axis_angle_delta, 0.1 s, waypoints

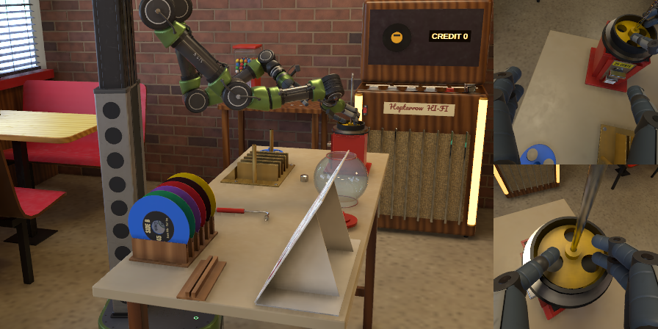R 753 53 204, 62 49 -61, 73 -65 21, 38, tips 0 -28 145, 12 27 147, -12 27 147. L 601 223 253, 74 -10 -67, -13 -99 0, 126, tips 0 74 145, 12 -72 147, -12 -72 147. Base. Camera 420 -2177 690, -3 96 -28, 100 2 -2

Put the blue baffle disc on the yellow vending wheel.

right position: -3.1 -2.5 3.0; gripper: 3.8; thumb: 0.0 0.0 0.0; index: 0.0 0.0 0.0; middle: 0.0 0.0 0.0
left position: 0.0 0.0 0.0; thumb: 0.0 0.0 0.0; index: 0.0 0.0 0.0; middle: 0.0 0.0 0.0
base: 0.0 0.0 -0.1
